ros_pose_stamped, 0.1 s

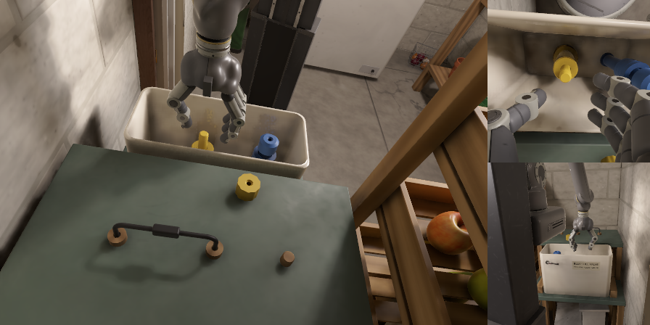R 512 -23 913, 1 3 -100, -29 96 3, 65, tips 0 -45 176, 30 42 178, 0 43 178, -30 42 178. Camera 980 145 1392, -64 -9 -76, -34 92 17
pose: {position: {x: 0.5116, y: -0.0232, z: 0.9132}, orientation: {x: -0.149, y: 0.989, z: 0.016, w: 0.006}}
gripper: {position: 0.0648}
thumb: {thumb_x: 0.0000, thumb_y: -0.0450, thumb_z: 0.1758}
index: {index_x: 0.0303, index_y: 0.0424, index_z: 0.1780}
middle: {middle_x: 0.0000, middle_y: 0.0431, middle_z: 0.1778}
ring: {ring_x: -0.0303, ring_y: 0.0421, ring_z: 0.1777}

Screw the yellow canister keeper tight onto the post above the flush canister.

pose: {position: {x: 0.5396, y: 0.0085, z: 0.9418}, orientation: {x: -0.157, y: 0.987, z: 0.008, w: 0.002}}
gripper: {position: 0.0592}
thumb: {thumb_x: 0.0000, thumb_y: -0.0415, thumb_z: 0.1753}
index: {index_x: 0.0303, index_y: 0.0404, index_z: 0.1780}
middle: {middle_x: 0.0000, middle_y: 0.0416, middle_z: 0.1778}
ring: {ring_x: -0.0303, ring_y: 0.0406, ring_z: 0.1777}
